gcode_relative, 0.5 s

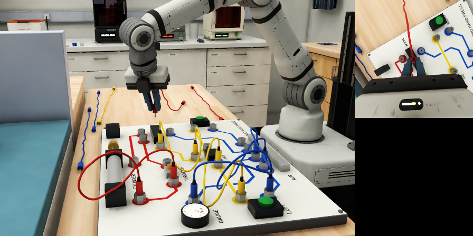R 583 101 118, -21 -31 -93, -90 42 6, 12. Base. Camera 701 1074 402, -18 -93 -31, -98 19 0

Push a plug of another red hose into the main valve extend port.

G91 G1 X36.7 Y32.5 Z-25.3 A-15.0 B3.5 C-4.7 S0.0
